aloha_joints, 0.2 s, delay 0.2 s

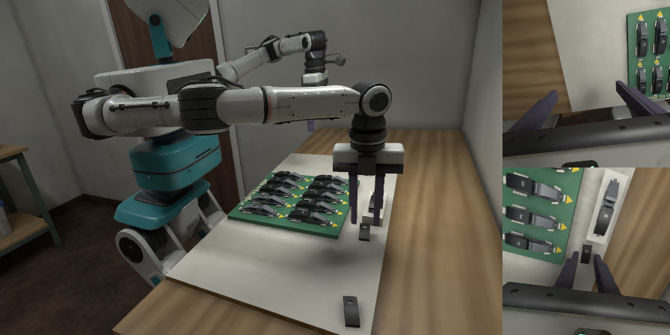R joints 93 6 -101 43 -80 85 -59, 612 -95 55, 0 0 -100, 100 9 0, 34. L joints 123 62 -113 111 106 -91 43, 413 306 164, 0 0 -100, -4 -100 0, 128. Torso joints 303. Base. Camera 667 -684 426, -44 82 -37, 89 43 -12
[2.154, 1.086, -1.971, 1.934, 1.856, -1.593, 0.754, 1.00, 1.617, 0.112, -1.763, 0.758, -1.399, 1.476, -1.027, 0.26, 0.303, 0.000, 0.000, 0.000]

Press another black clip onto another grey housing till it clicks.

[2.154, 1.086, -1.971, 1.934, 1.856, -1.593, 0.754, 1.00, 1.573, 0.109, -1.775, 0.752, -1.417, 1.433, -1.028, 0.26, 0.303, 0.000, 0.000, 0.000]
